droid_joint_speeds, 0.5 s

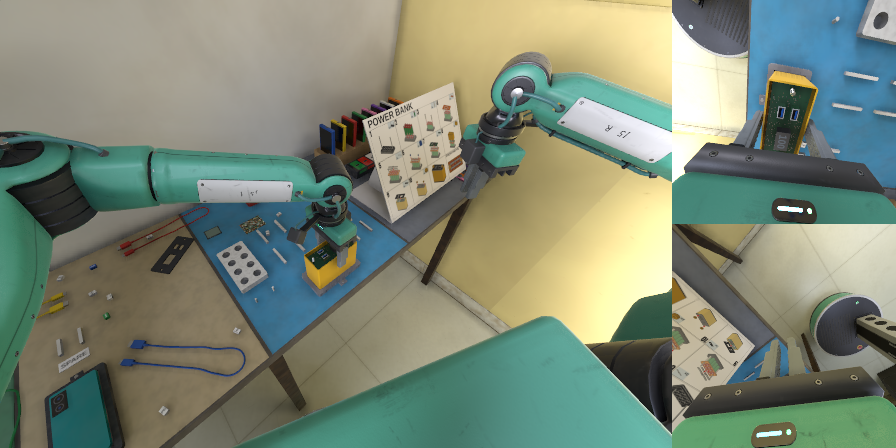R joints 105 83 -91 120 -81 102 -43, 437 -437 212, 0 0 -100, -99 14 0, 11. L joints 97 0 -103 94 -84 76 24, 475 -139 78, 1 -1 -100, 93 37 0, 61. Torso joints 590. Base. Camera 130 -30 559, 65 -23 -73, -33 -94 0

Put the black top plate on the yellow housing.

[0.00, 0.00, 0.00, 0.00, 0.00, 0.00, 0.00, 0.90, 0.16, 0.05, 0.11, 0.02, 0.16, 0.10, -0.03, 0.45, 0.000, 0.000, 0.000, 0.000]
